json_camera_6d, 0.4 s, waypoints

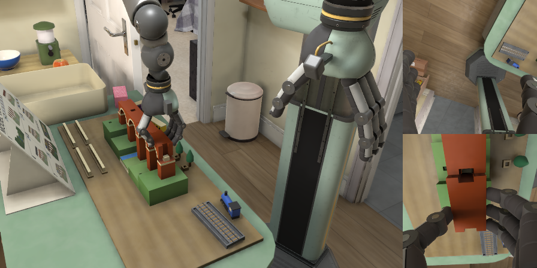R -107 12 1039, -2 85 53, 86 -26 44, 36, tips 0 -28 144, 23 26 146, 0 26 146, -23 26 146. L 176 -14 569, -2 85 53, -76 -36 54, 126, tips 0 76 145, 23 -74 147, 0 -74 147, -23 -74 147. Base. Camera 729, 2 -85 -53
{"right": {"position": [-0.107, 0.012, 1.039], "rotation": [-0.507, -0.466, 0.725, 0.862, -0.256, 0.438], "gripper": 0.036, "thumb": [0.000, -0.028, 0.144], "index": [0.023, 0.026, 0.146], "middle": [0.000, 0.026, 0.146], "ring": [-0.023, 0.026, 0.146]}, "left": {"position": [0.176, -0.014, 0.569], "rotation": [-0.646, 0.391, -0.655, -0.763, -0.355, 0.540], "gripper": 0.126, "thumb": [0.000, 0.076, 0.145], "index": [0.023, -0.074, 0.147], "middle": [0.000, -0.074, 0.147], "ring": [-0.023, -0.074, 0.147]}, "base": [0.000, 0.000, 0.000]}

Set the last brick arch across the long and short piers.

{"right": {"position": [-0.107, 0.017, 1.042], "rotation": [-0.507, -0.466, 0.725, 0.862, -0.256, 0.439], "gripper": 0.022, "thumb": [0.000, -0.006, 0.137], "index": [0.023, 0.013, 0.143], "middle": [0.000, 0.014, 0.143], "ring": [-0.023, 0.013, 0.143]}, "left": {"position": [0.175, -0.014, 0.570], "rotation": [-0.646, 0.392, -0.655, -0.763, -0.356, 0.540], "gripper": 0.126, "thumb": [0.000, 0.076, 0.145], "index": [0.023, -0.074, 0.147], "middle": [0.000, -0.074, 0.147], "ring": [-0.023, -0.074, 0.147]}, "base": [0.000, 0.000, 0.000]}
